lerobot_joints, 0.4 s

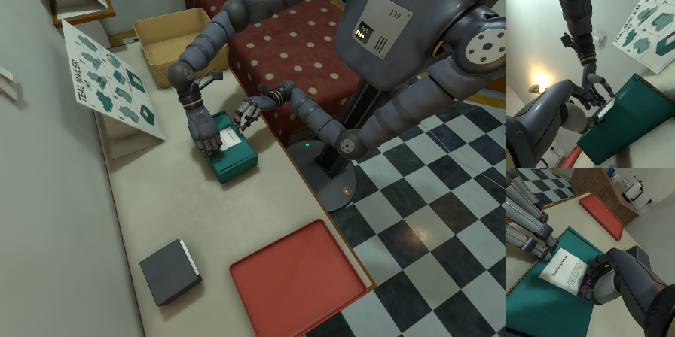R joints 62 28 -66 68 96 -69 -62, 584 -94 889, 0 0 -100, -2 100 0, 29, tips 16 25 123, 21 67 125, 4 70 124, -13 73 122, -27 75 109. L joints 30 -6 -89 81 -63 -99 76, 471 -102 899, 79 32 -53, -58 10 -81, 18, tips 15 -30 124, 24 -63 126, 6 -63 125, -10 -40 66, -21 -39 60. Torso joints 731. Camera 714 338 1513, -27 -39 -88, -85 52 3
{"right_j1.pos": 61.6, "right_j2.pos": 27.9, "right_j3.pos": -66.0, "right_j4.pos": 68.2, "right_j5.pos": 95.6, "right_j6.pos": -69.5, "right_j7.pos": -62.1, "right_grip.pos": 30, "right_thumb_x.pos": 15.5, "right_thumb_y.pos": 25.0, "right_thumb_z.pos": 123.4, "right_index_x.pos": 20.6, "right_index_y.pos": 67.4, "right_index_z.pos": 124.8, "right_middle_x.pos": 4.0, "right_middle_y.pos": 70.0, "right_middle_z.pos": 124.4, "right_ring_x.pos": -12.6, "right_ring_y.pos": 73.3, "right_ring_z.pos": 121.6, "right_little_x.pos": -27.3, "right_little_y.pos": 75.3, "right_little_z.pos": 109.2, "left_j1.pos": 30.5, "left_j2.pos": -6.1, "left_j3.pos": -89.5, "left_j4.pos": 81.3, "left_j5.pos": -62.8, "left_j6.pos": -99.3, "left_j7.pos": 75.9, "left_grip.pos": 19, "left_thumb_x.pos": 14.6, "left_thumb_y.pos": -30.4, "left_thumb_z.pos": 124.2, "left_index_x.pos": 23.6, "left_index_y.pos": -63.3, "left_index_z.pos": 125.7, "left_middle_x.pos": 6.1, "left_middle_y.pos": -63.3, "left_middle_z.pos": 125.0, "left_ring_x.pos": -10.1, "left_ring_y.pos": -40.4, "left_ring_z.pos": 66.3, "left_little_x.pos": -21.3, "left_little_y.pos": -39.0, "left_little_z.pos": 59.5, "t1.pos": 730.8}

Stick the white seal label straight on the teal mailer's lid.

{"right_j1.pos": 61.1, "right_j2.pos": 27.6, "right_j3.pos": -66.3, "right_j4.pos": 67.2, "right_j5.pos": 95.6, "right_j6.pos": -69.4, "right_j7.pos": -63.0, "right_grip.pos": 36, "right_thumb_x.pos": 14.8, "right_thumb_y.pos": 23.1, "right_thumb_z.pos": 124.7, "right_index_x.pos": 20.7, "right_index_y.pos": 70.6, "right_index_z.pos": 125.5, "right_middle_x.pos": 4.1, "right_middle_y.pos": 72.3, "right_middle_z.pos": 125.4, "right_ring_x.pos": -12.7, "right_ring_y.pos": 73.8, "right_ring_z.pos": 121.6, "right_little_x.pos": -27.4, "right_little_y.pos": 75.7, "right_little_z.pos": 109.3, "left_j1.pos": 29.8, "left_j2.pos": -6.1, "left_j3.pos": -88.9, "left_j4.pos": 81.3, "left_j5.pos": -63.6, "left_j6.pos": -98.9, "left_j7.pos": 75.6, "left_grip.pos": 19, "left_thumb_x.pos": 14.6, "left_thumb_y.pos": -30.1, "left_thumb_z.pos": 124.3, "left_index_x.pos": 23.7, "left_index_y.pos": -63.0, "left_index_z.pos": 125.3, "left_middle_x.pos": 6.0, "left_middle_y.pos": -63.5, "left_middle_z.pos": 125.0, "left_ring_x.pos": -9.7, "left_ring_y.pos": -40.4, "left_ring_z.pos": 66.3, "left_little_x.pos": -20.6, "left_little_y.pos": -38.6, "left_little_z.pos": 59.6, "t1.pos": 730.2}
